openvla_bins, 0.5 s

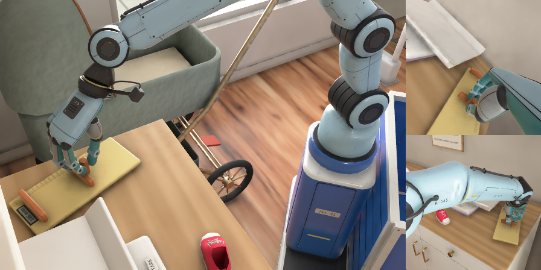R -254 61 934, -1 71 71, -68 51 -52, 9, tips 18 42 147, 25 68 148, 5 69 149, -15 65 145, -32 68 130. Camera 761, 0 -70 -71

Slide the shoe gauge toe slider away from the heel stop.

156 107 149 128 128 128 0 128 128 128 128 129 128 128 128 128 128 128 128 128 128 128
